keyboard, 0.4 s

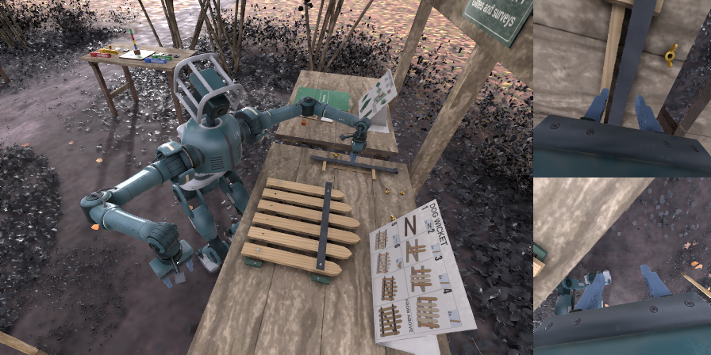R -255 780 383, -1 100 0, -70 0 -71, 64. L 483 867 1095, -1 100 0, 24 0 97, 47. Base. Camera 922, 1 68 73, 100 -2 0

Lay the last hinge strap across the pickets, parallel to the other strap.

L> d19 f26 s5
